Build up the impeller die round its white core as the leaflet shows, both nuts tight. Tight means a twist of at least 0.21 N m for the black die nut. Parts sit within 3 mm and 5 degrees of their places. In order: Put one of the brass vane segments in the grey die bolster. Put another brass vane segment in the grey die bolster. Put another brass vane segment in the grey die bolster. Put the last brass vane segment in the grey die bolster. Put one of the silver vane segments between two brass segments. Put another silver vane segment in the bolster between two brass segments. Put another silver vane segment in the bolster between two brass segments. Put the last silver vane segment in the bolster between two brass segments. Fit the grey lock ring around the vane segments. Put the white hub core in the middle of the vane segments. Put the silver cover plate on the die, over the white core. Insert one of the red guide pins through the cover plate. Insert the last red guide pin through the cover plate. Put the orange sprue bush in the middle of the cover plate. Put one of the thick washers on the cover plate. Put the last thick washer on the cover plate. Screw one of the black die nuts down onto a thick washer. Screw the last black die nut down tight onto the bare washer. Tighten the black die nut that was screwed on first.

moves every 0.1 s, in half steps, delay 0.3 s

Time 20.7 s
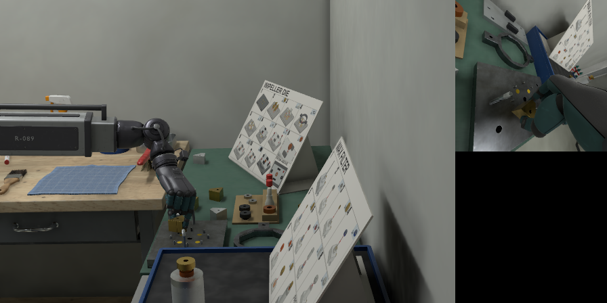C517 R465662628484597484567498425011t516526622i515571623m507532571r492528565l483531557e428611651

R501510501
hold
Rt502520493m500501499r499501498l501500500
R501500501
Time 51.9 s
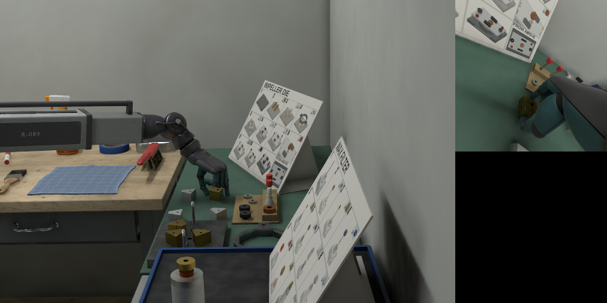C517 R485670702500600501597500477022t516523622i515584623m507536587r492531578l482532570e436617694

Rm500498496r500499496l502499496
Rt502524493i502477496m500498496r500499496l501499496
Ri503477495m500499496r500499496l501499496
R501484499m500499496r500499496l501499496
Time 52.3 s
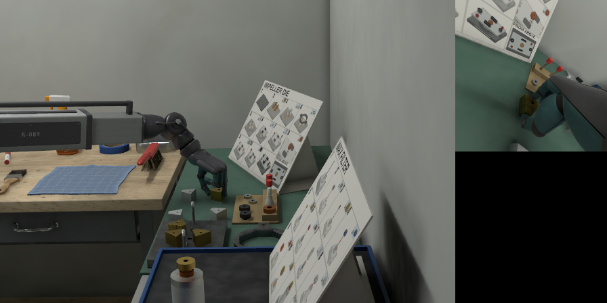C517 R485671702500600500597500477011t516528621i515575623m507534583r492530575l483531567e436617694

R501466496500498500500m500499496r500499496l501500497
R502444484500494500500t502524491m500499496r500499496
R499428470500490500500t502523491m500499496r500499496l500501498
R496424453500484500500
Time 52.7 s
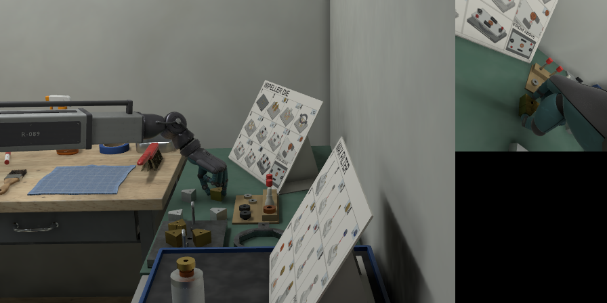C517 R485668702500600500597500477009t515530622i516575623m507533578r492529570l484530561e436614693

R495428438500478500500m500500497r500500496l500501499
R494446422499472499500
R493464409499466499500
R494480402499464501500t503523491m500501498r499501498l500500499
